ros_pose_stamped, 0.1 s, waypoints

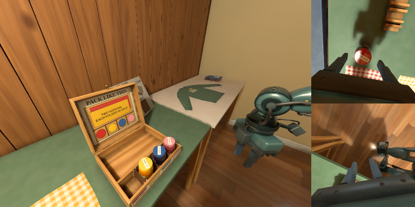R 358 -300 173, -1 1 -100, -100 0 1, 36. L 154 737 107, 0 -1 -100, 71 -70 1, 88. Base. Camera 121 -3 505, 88 -3 -46, -4 -100 0
right_pose: {position: {x: 0.3579, y: -0.3003, z: 0.1731}, orientation: {x: 0.706, y: -0.708, z: -0.007, w: 0.002}}
right_gripper: {position: 0.0360}
left_pose: {position: {x: 0.1542, y: 0.7375, z: 0.1075}, orientation: {x: 0.923, y: 0.385, z: -0.001, w: 0.003}}
left_gripper: {position: 0.0878}
base: {forward: 0.0000, left: 0.0000, turn_left: 0.000}

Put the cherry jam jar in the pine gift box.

right_pose: {position: {x: 0.3579, y: -0.3002, z: 0.1727}, orientation: {x: 0.706, y: -0.708, z: -0.007, w: 0.002}}
left_pose: {position: {x: 0.1542, y: 0.7395, z: 0.0755}, orientation: {x: 0.925, y: 0.381, z: -0.002, w: 0.003}}
base: {forward: 0.0005, left: 0.0003, turn_left: 0.000}
